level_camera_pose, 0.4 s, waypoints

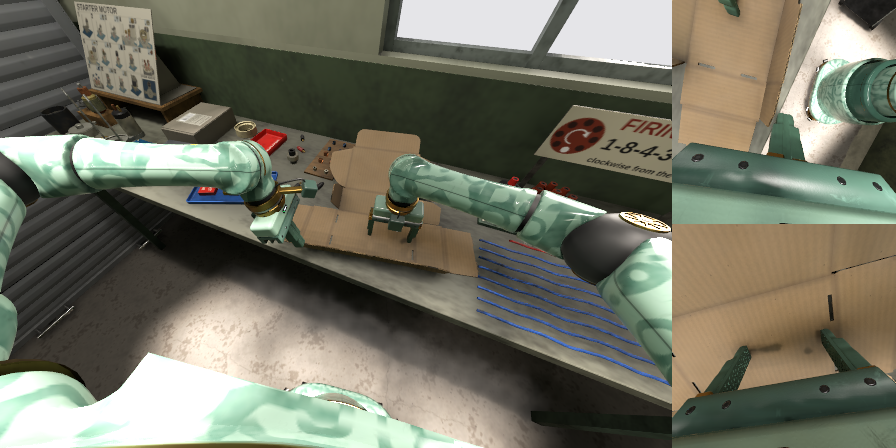R 147 494 359, 1 100 4, 97 0 -23, 96. L -85 418 283, 31 95 -3, -19 3 -98, 0. Base. Camera 509, 0 78 62, 100 0 0
R537624340501600504597500477096 L479605321531595497481503402000 B500500500

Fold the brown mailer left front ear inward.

R537626339502600504597499477096 L473607319533594489479496402000
